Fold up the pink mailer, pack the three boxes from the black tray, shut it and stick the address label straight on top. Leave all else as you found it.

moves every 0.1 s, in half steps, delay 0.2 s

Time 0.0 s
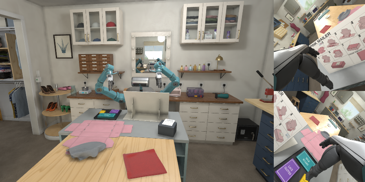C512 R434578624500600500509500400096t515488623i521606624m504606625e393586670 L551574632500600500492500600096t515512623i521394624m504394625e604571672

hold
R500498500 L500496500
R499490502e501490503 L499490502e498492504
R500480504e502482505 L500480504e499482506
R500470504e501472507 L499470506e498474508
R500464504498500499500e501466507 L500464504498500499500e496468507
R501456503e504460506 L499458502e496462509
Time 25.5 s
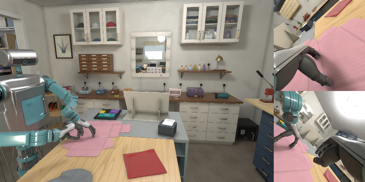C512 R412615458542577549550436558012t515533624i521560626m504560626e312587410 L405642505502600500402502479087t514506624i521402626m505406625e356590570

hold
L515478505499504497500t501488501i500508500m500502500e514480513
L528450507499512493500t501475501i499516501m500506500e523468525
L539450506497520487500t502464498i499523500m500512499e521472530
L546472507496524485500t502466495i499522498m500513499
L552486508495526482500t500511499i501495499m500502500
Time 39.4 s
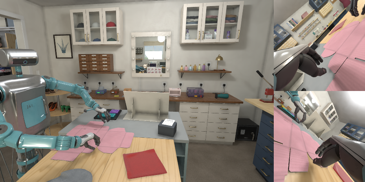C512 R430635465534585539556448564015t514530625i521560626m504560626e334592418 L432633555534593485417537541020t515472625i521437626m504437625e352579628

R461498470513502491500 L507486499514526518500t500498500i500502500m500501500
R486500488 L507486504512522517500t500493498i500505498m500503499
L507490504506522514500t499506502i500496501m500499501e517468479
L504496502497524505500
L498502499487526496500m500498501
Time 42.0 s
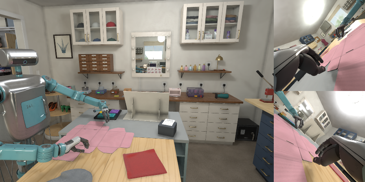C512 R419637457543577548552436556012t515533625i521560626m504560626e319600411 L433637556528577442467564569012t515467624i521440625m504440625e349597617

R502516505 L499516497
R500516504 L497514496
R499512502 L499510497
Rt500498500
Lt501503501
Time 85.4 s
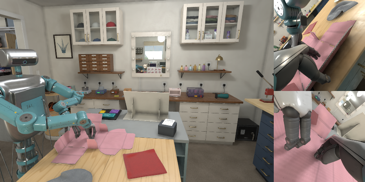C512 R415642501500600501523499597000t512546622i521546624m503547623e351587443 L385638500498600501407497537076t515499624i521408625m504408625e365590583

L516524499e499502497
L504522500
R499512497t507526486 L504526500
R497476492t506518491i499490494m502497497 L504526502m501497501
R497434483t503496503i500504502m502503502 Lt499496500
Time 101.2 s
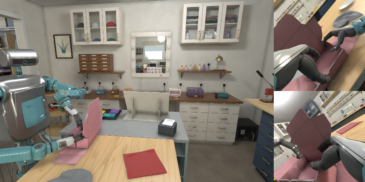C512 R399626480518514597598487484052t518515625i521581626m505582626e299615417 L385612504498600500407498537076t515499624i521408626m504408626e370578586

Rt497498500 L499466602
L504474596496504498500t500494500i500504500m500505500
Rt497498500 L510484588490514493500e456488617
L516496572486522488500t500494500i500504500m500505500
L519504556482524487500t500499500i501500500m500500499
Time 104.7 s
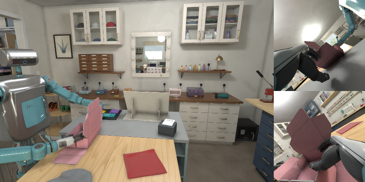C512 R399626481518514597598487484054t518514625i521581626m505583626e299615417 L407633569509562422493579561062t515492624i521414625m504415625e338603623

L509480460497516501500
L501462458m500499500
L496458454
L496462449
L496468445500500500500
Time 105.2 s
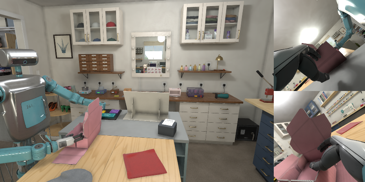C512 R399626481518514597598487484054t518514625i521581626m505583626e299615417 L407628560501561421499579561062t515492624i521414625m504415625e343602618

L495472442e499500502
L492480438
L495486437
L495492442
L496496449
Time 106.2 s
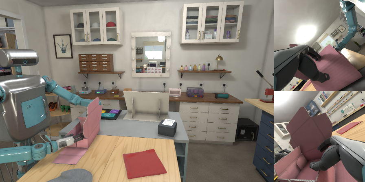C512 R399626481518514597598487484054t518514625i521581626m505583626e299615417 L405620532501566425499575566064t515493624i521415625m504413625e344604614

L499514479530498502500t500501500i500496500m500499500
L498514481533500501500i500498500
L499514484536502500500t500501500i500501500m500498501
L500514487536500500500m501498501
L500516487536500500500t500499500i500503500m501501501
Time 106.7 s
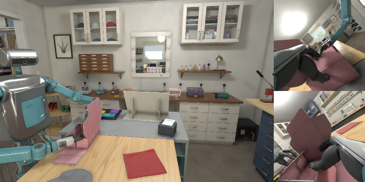C512 R399626481518514597598487484054t518514625i521581626m505583626e299614417 L404624527500584446499554584068t515494624i521409625m504412625e350597616

L500516491533500501500t500496500m500502500
L501516494529500501500t500491500i500505500m500504499
L501516494527500500500t499500500i500501500m500501500
L501518494527500500500t500501500i500502500m500503500
L500518496524500501500t500495500i500504500
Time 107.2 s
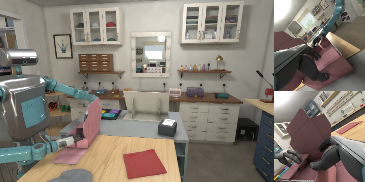C512 R399626481518514597598487484054t518514625i521581626m505583626e299614417 L404629526500596473499527596062t515491624i521414625m504413625e357590613

L503518499521500502500t501480498i500513499m500506499
R500510500 L502518501520500501500t501482499i500510500m500504500
L502520501520500501500t501488499m500505500
L501518498515500501500i500505500
L501516498512500499500t501488499i500508499m500505500
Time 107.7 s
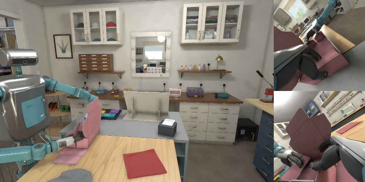C512 R399626481518514597598488484053t518514625i521581626m505582626e299614417 L404633526500600494499506600049t515484624i521422625m504418625e361586608

L501516503509500500500t501486498i500508499m500505500
L501514503509500500500t501485498i500508499m500506500
L501512503506502501500t501485497i500508499m500506499
L502510501504502502500t501485497i500509498m500505499
L501510503502500501500t501484496i500509498m500505499
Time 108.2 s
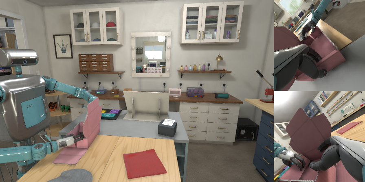C512 R399626481518514597598488484053t518514625i521581626m505582626e299614417 L404636528500600505498495600035t515477624i521429625m504425625e363584606

L501508503t501484496i500509498m500504499
L501508503496500500500t501484496i499509498m500504499
L501508503491502500500t501485496i499510498m500504500e495502511
L500508504489502499500t501484496m500504500
L502510505488500501500t501483495i500512497m500505499
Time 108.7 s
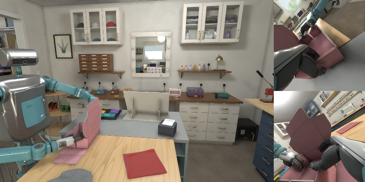C512 R399626481518514597598487483053t518514625i521581626m505582626e299614417 L405638530500600505498495600023t516470623i521434624m504431624e363584606

L503512508482500500500t501482494i500514496m500506498
L502512510475500501500t501481494i499515496m500507498
L501512512473500500500t501481494i499515495
L503512513473500500500t502481494i499517494m500508497
L504510511482500500500
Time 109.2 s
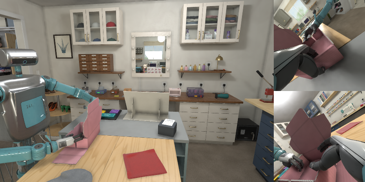C512 R399626480518514597598487483053t518514625i521581626m505582626e299614417 L405638531500599488499512599019t515467622i521434625m504431624e359587611

Lt502482494i499519493m500510496
Lt502482494i499520493m500511496
hold
Lt502481493i500518493m501509497
Lt502482492i500515494m501505499
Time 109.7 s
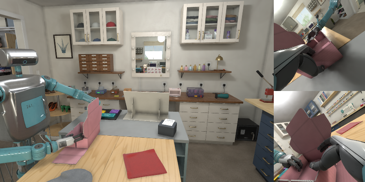C512 R399626481518514597598487484053t518514625i521581626m505582626e299614417 L405639532500598479499521598004t516460621i520442623m504439622e356590613

Lt502481492i499516494m500506499
Lt502480491i499517493m500507498
Lt502479491i499518492m500508497
hold
Lt502483494i499514495m500506498
Lt501494498i501505498m500502499
Lt500501500i502500500m500499500
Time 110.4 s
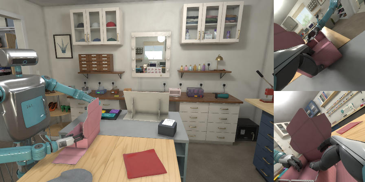C512 R399626481518514597598487484053t518514625i521581626m505582626e299614417 L405639532500598479499521598004t515460621i519442623m504439623e356590613

Li501499500m500499500
Lt500502500i500498500m500498500
Lt500502500i500498500m500498500
Lt500502500i500497500m500497500
Lt501502500m500499500
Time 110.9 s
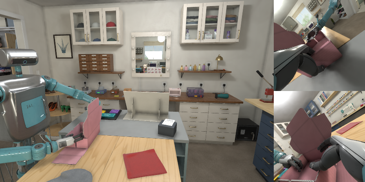C512 R399626481518514597598487484053t518514625i521581626m505582626e299614417 L405639532500598479499521598009t515463622i521439624m504437623e356591613

L501500498i500501500m500501500
Lt500505501i500499501m500500501
Lt500507502i500497501m500498501
Lt500507502i500496501
L500494500t500504501m500499501
L500458504504506500500
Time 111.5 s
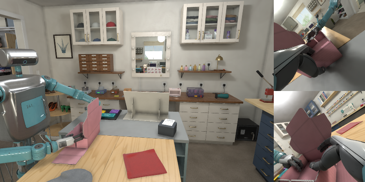C512 R399626481518514597598487484053t518514625i521581626m505582626e299614417 L405639532500598478499522598019t515469623i521436625m504435624e356591613

L501420512509512500500
L501410521507510499500
L501426525
L502458519502502501500t500501501
hold
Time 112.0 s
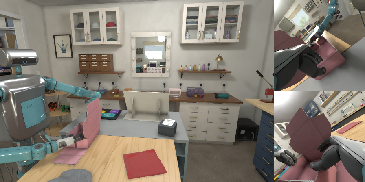C512 R399626480518514597598487483053t518514625i521581626m505582626e299614417 L405624535500598482505518598023t515472624i521433625m504433625e358584615

hold
L501500498
hold
hold
L500514500
L500524500e497504501
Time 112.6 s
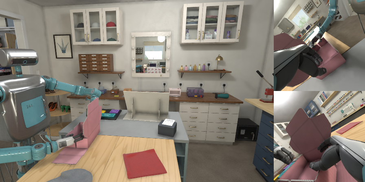C512 R399626481518514597598487484053t518514625i521581626m505582626e299614417 L405620536499599483505517598024t515473625i521434625m504434625e359582617

L500526500e497504501
L502520501
L501518503
L501524503m500499500
L500530504502500501500
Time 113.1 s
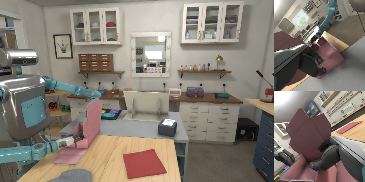C512 R399626480518514597598487483053t518514625i521581626m505582626e299614417 L405624536499598482506518598023t515473625i521434625m504434625e358583617

L500534504
L502534505i500500501
hold
hold
Rt497497500i500501500m499501500 L497494501508494502500t500503500i500496501m500496502
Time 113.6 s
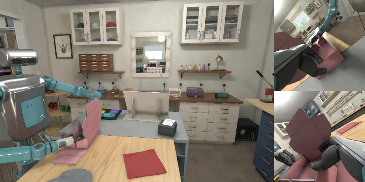C512 R398626480518514597598487483053t518514625i521581626m505582626e299614417 L405624536499598480506520598024t515473625i521434625m504434624e358584617

R502508501t497494500i500504500m499504500 L495460497508486502500
R500498500t497491500i500507500m499507500 L492452489504476500500
R499484493t497503500i500497500m499497500 L486470487504468500500i500500499m500500499
R497464461499498497500i500490500m499493500 L484488483504464502500
R495452428495496491500t499510500i500489500m500489500 L485496481502464501500
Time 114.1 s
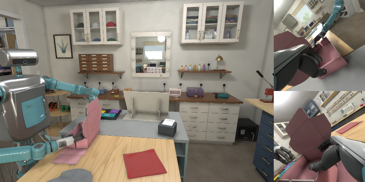C512 R398626480518514597598488484063t516509625i521586626m505586626e299614417 L403618535501599483493517598030t515476625i521430626m504430626e357581619

R491464429488492483500t500507499i500496499m500497499 L485498481501464503500e497490512
R492478449484488474500t501521496i500488498m500492498 L484500483501464503500
R495490464481486471500t500502500i500499500m500498500 L484500483501464503500
R495496473480484472500t500507499i500494500m500495500 L485500481501464503500
R494498475478484472500t500492501i500504501m500501501 L485498481502466501500
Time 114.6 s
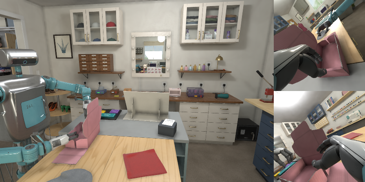C512 R397617466514521597596472492030t516527623i521570625m504574624e297610410 L399617531504599486461514591030t515476625i521431625m504431625e356578623

R494498475479486470500e517494497 L485498481504464502500
R494498475481486471500 L485498481504464502500
R494496475480486472500 L485500481501464503500
R494498477478486472500 L485500481501464503500
R494498477478486472500 L485498481502464501500
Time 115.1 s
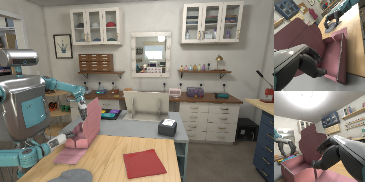C512 R395617458509538592583446514039t515520624i521574626m504574625e301609410 L395616525506599491431511571030t515476625i521431625m504431625e358583618

R494498477478484472500 L485498481504464502500
R494496475478484472500 L485500481504464502500
R494498475480486472500 L485500481502464501500
R494498477480486472500 L485500481502464501500e517508448
R494498477478486472500 L485500481504464502500
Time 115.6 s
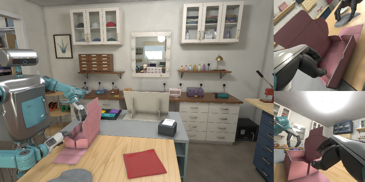C512 R393617451509553584563431536039t515520624i521574626m504574625e306606410 L391616521507600495411509544030t515476625i521431625m504431625e362587606

R492496476478486472500 L483504476504466502500
R492496476478486472500 L472520462502472501500
R492500476478484472500 L467532450502478501500
R493504474480484472500 L477524464502488501500
R493514470482486473500
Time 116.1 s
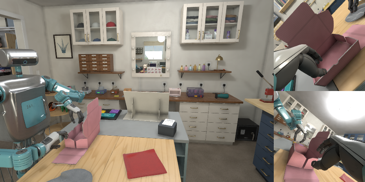C512 R391617445515564575540427555039t515520624i521574626m504574625e309603408 L386619514507600498402507519030t515476625i521431625m504431625e364590592

R493544459486490480500
R493568452490494488500 L499500502
R494552466494498495500
hold
hold
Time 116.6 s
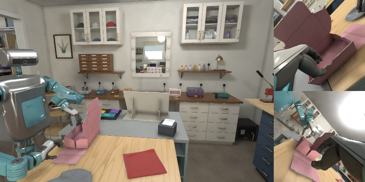C512 R390627434521570568520429567039t515520624i521574626m504574625e314601409 L384621511507600499402507516030t515476625i521431625m504431625e364593586

L500500500
hold
hold
hold
R497498501
hold
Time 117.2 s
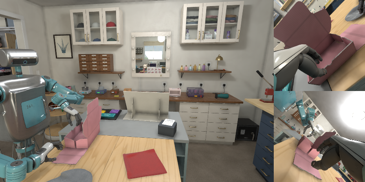C512 R390628434521571567520430568039t515520624i521574626m504574625e314601409 L384621511507600499402507516030t515476625i521431625m504431625e364593586

hold
hold
L500526500
L500550500
L499552502
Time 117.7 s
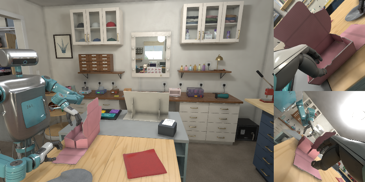C512 R389627434521571567521430568039t515520624i521574626m504574625e313601408 L384621511507600499402507516030t515476625i521431625m504431625e364593586

L499540502
L500522500
hold
hold
Lt500496499i500501500m500502500
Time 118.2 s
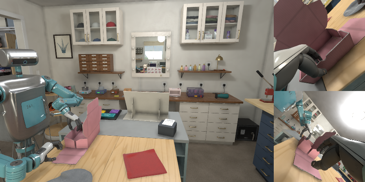C512 R389627434521571567521430568039t515520624i521574626m504574625e313601408 L383631511507600499402507516030t515476625i521431625m504431625e360597588

Lt500494499i500503500m500505500
Lt500494500
Li500503500m500505500
Lt500497500i500503500m500505500
Lt500496500i500503500m500505500
Lt500496500i500503500m500505500
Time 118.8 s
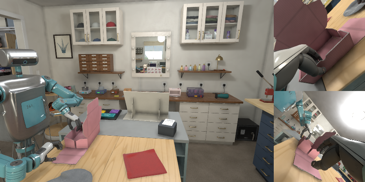C512 R389627434521571567521430568039t515520624i521574626m504574625e313601409 L383631511507600499402507516020t515470624i521434625m504436625e360597588

Lt500496500i500503500m500505500
Lt500496500i500504500m500505500
Lt500496500m500505500
Lt500496500i500504500m500505500
Lt500496500i500504500m500504500
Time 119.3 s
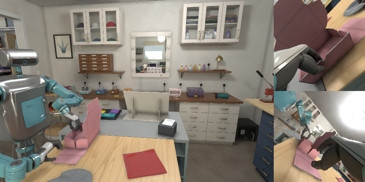C512 R389627434521571567521430568039t515520624i521574626m504574625e313601409 L384631511507600499402507516006t515464624i521439625m504444625e360597588

Lt499500500m500501500
Li500504500
Li500504500m500500499
Li500504500
Lt500498499i500502500m500501499
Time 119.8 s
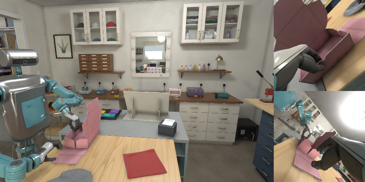C512 R389627434521571567521430568039t515520624i521574626m504574625e313601409 L384631511507600499402507516002t515462625i521444625m504447626e360597588

Lt502485495i499507497m500505498
Lt503473489i499515493m501509496
Lt504466483i498520489m501512494
Lt504468483
Li497520489m500512493
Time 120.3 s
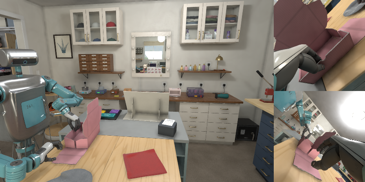C512 R389627434521571567521430568039t515520624i521574626m504574625e313601409 L383631511507600499402507516000t515460624i521447625m504448625e360597588

hold
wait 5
L502498501499500502500
L509486500502500510500e511484496
R499504502 L517476497502498519500e516476490
R501526503 L520470496501498525500
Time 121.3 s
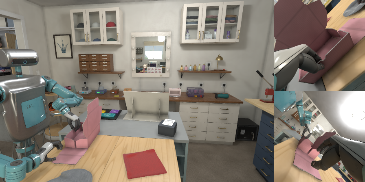C512 R389627434521571567521430568039t515520624i521574626m504574625e313601409 L384631511506600499402507516000t515459624i520447625m504448625e360597588

R501548507 L521468499503500526500
R502546523e509510513 L521468499503500526500
R501532538e499514511 L519470498502500523500
R503516548e490518511 L512482499500500513500
R505506554500500500500e488518510 L503496499
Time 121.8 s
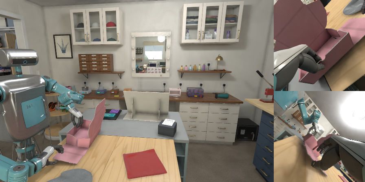C512 R389635437520571568521429568039t515520624i521574626m504574625e315603411 L388624510485599501402485516000t515459624i520447625m504448625e364591585

R505500536e492512507 L493514501500500491500
R500500513 L484528501499500479500
L479534503497500474500
Rt500499500 L479534503497500474500
L479534501498500477500
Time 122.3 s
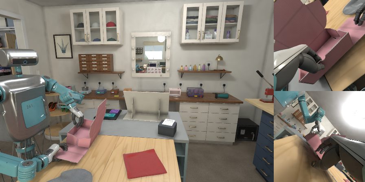C512 R390637447520571568520429568039t515520624i521574626m504574625e313606413 L388624510486599501402486516000t515459624i520447625m504448625e364591585

R501498498 L481532502498500477500t503469484m501513493
R501492498t499500500 L488520501
R501482498
R501468503 L498506499
R500454509
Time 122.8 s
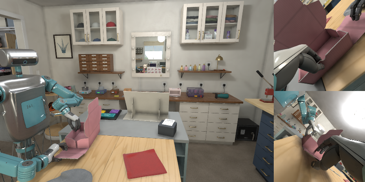C512 R390636446520571568520429568041t515519624i521574626m504574625e312606413 L384631511507600498402507516000t515459624i520447625m506448625e360597588

R501444516
R502438523
R504438533t501502501
R506442538t501503500
R505446545e501492494
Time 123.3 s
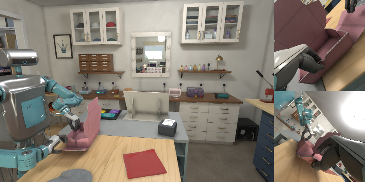C512 R390622451520571567520430568042t514517624i521574626m504574625e310604410 L384631511507600499401507516000t515459624i520447625m506448625e360597588

R505450549e504492495
R504458555t500503500e508498502
R507464559e512502508
R507470563e514504512
R507476563e515506514
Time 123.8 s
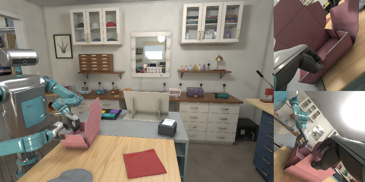C512 R392609464520571567520430568040t515519625i521574626m504574625e311603409 L384632511507600499401507516000t515459624i520447625m506448625e360597588

R507486563t500502499e516508517
R508492562e517510520
R506500556e515510519
R503506548
R504504529
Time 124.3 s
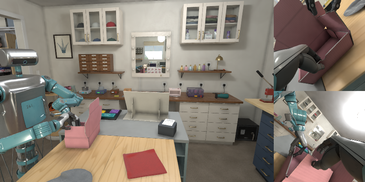C512 R393605480520571567520430568039t515520624i521574626m504574625e316605414 L384632511507600499401507516000t515459624i520447625m506448625e360597588

R502502505t501501500
R497498465
R493498428
R492508407
R491520404
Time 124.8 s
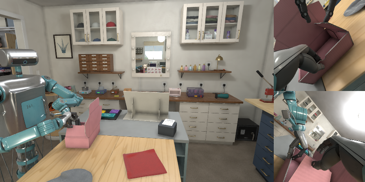C512 R393605480520571567520430568039t515520624i521574626m504574625e314605413 L384631511507600499401507516000t515459624i520447625m506448625e360597588

R491532404
R491540404
R491528404t500499500e490482479
R493512405t500497500i500503500m500503500e498476477
R498516410503500499500t500491500i500508500m500508500e508480488
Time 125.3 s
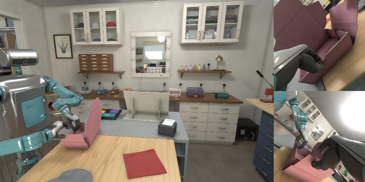C512 R391611458521571568520429568039t515520624i521574626m504574625e310603409 L384631511507600499401507516000t515459624i520447625m506448625e360597588

R502536419505500498500t500489500i500511500m500511500
R511560436510500498500
R517578457513502497500
R517580497511500496500
R514572531508500497500
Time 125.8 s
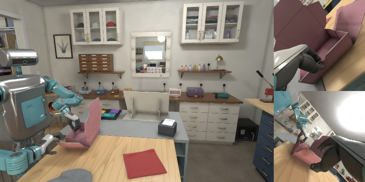C512 R391619435522567571519426564059t515510624i521584626m504584625e314599408 L384631511507600499401507516000t515459624i520447625m506448625e360597588

R509546531
R505518513
hold
Lm499514492
R502502501
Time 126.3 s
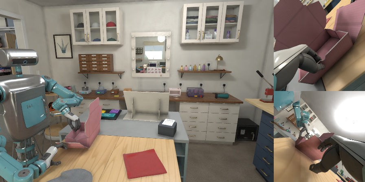C512 R394633438523561575518421559062t515509624i521585626m504585625e322602415 L384631511507600499401507516000t515459624i520447625m506448625e360597588

R512502512
R524498528500496500500
R522482537500494500500
R513464542500492500500
R507458546500490500500
